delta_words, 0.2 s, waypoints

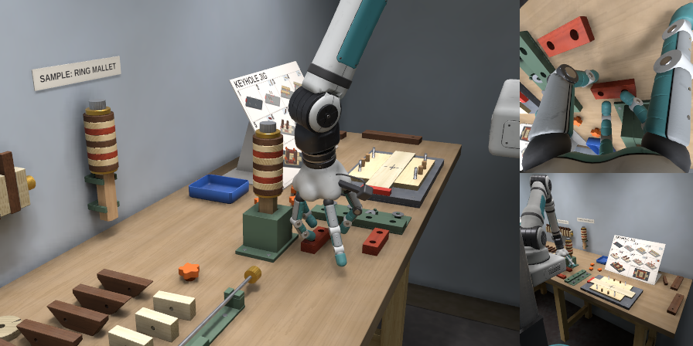R 124 428 939, 13 97 22, -98 9 19, 48, tips 0 -32 147, 109 -35 133, 19 26 147, -19 26 147, -109 -35 132. Base. Camera 1309, 0 32 95, 100 1 0

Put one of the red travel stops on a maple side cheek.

R right 3 down 6 near 5 tipaway 0 open 1t500500500i504498496m500499500r500500500l497499496 B500500500
